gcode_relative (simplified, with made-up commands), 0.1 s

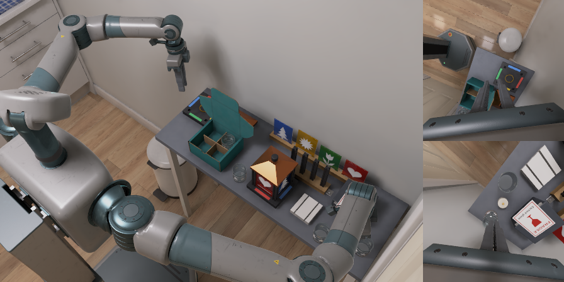R 575 -667 109, 11 -18 -98, 85 53 0, 3. L 645 165 219, -9 -10 -99, 85 51 -13, 24. Base. Camera -80 -713 1405, 40 42 -81, 64 -76 -7

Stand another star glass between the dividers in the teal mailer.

T1 G91 G1 X0.4 Y-1.5 Z-0.8 A0.0 B0.0 C0.0 S6.7
T2 G91 G1 X2.5 Y-3.3 Z1.4 A0.6 B-0.8 C-4.0 S23.7
